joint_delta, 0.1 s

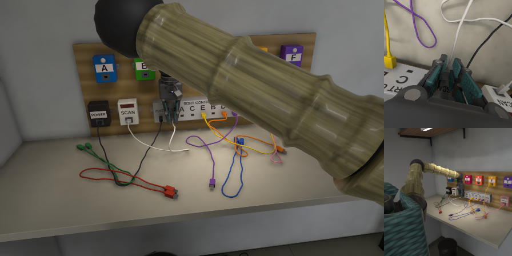R joints 115 20 -72 82 63 -62 -14, 526 -911 103, 3 -12 -99, 98 18 0, 16. Torso joints 610. Base. Camera 386 39 527, 6 -89 -44, -100 -6 -3

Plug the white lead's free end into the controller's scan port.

R497508500487502507501485 B500500500
